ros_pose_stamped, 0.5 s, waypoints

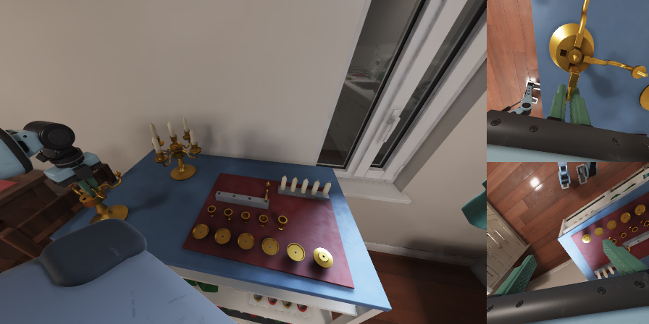R 335 -146 479, 0 0 -100, 0 100 0, 110. L 241 674 187, 0 0 -100, 99 14 0, 9. Base. Head 30 36. Camera 163 44 591, 70 40 -59, 50 -87 0
right_pose: {position: {x: 0.3347, y: -0.1464, z: 0.4792}, orientation: {x: 0.001, y: 1.000, z: 0.001, w: 0.001}}
right_gripper: {position: 0.1100}
left_pose: {position: {x: 0.2410, y: 0.6740, z: 0.1872}, orientation: {x: -0.657, y: -0.754, z: -0.001, w: 0.002}}
left_gripper: {position: 0.0085}
base: {forward: 0.0000, left: 0.0000, turn_left: 0.000}
head: {pan: 0.525, tilt: 0.635}

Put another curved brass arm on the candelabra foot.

right_pose: {position: {x: 0.3347, y: -0.1463, z: 0.4796}, orientation: {x: 0.000, y: 1.000, z: 0.000, w: 0.000}}
left_pose: {position: {x: 0.2412, y: 0.6736, z: 0.1657}, orientation: {x: -0.656, y: -0.755, z: -0.002, w: 0.001}}
left_gripper: {position: 0.0000}
base: {forward: -0.0003, left: -0.0001, turn_left: 0.000}
